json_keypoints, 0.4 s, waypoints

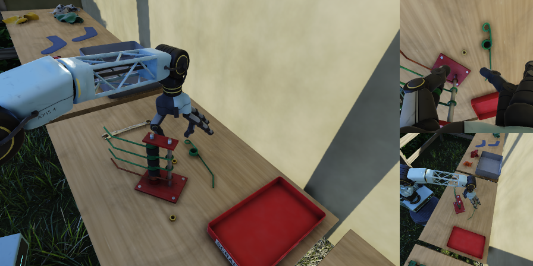R 710 339 159, 7 -1 -100, 99 -9 7, 68, tips 0 -49 176, 30 125 157, 0 42 178, -30 124 157. Base. Camera 535 -294 716, 30 71 -64, 94 -33 9
{"arm": {"points": [702.6, 340.0, 278.7, 667.0, 343.2, 156.1, 754.0, 335.1, 161.9], "thumb": [0.0, -48.9, 176.4], "index": [30.3, 124.6, 156.8], "middle": [0.0, 41.9, 178.1], "ring": [-30.3, 124.0, 157.2]}, "base": [0.0, 0.0, 0.000]}

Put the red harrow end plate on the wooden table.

{"arm": {"points": [696.1, 325.7, 346.7, 661.0, 315.8, 224.8, 742.3, 339.1, 228.9], "thumb": [0.0, -44.1, 176.3], "index": [30.3, 125.6, 156.8], "middle": [0.0, 41.6, 178.1], "ring": [-30.3, 125.0, 157.3]}}
